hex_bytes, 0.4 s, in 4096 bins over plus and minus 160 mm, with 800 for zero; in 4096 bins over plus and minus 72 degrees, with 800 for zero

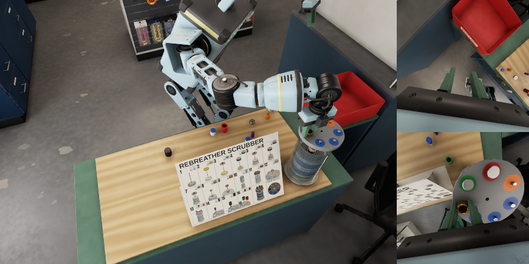R 366 754 587, 1 100 -2, 96 0 26, 25. L 543 711 1267, 20 97 -16, -60 0 -80, 34. Base. Camera 1084, -4 78 62, 100 5 0

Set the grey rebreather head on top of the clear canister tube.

80A80182B800800800FFF800800800800800800AFE800800800
